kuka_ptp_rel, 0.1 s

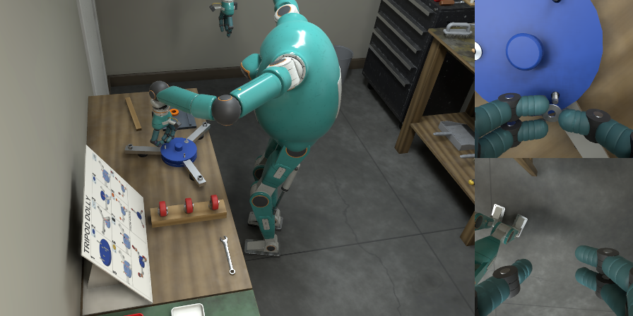R joints 71 97 -41 131 -69 96 -62, 307 -310 210, 0 0 -100, 47 -88 0, 40, tips 0 -29 145, 12 28 146, -12 28 146. L joints 71 81 -69 101 -87 79 100, 444 371 56, -1 0 -100, 43 90 0, 7, tips 0 13 129, 12 -12 131, -12 -12 131. Torso joints 482. Base. Camera 47 1694 1187, 6 -75 -66, -99 -13 5

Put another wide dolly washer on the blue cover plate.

R: PTP_REL {A1 -0.03, A2 0.02, A3 -0.01, A4 -0.03, A5 -0.01, A6 -0.02, A7 -0.06}
R: GRIP(39.3)
L: PTP_REL {A1 -0.78, A2 0.69, A3 0.28, A4 0.02, A5 0.89, A6 -1.13, A7 -0.71}
L: GRIP(0.0)
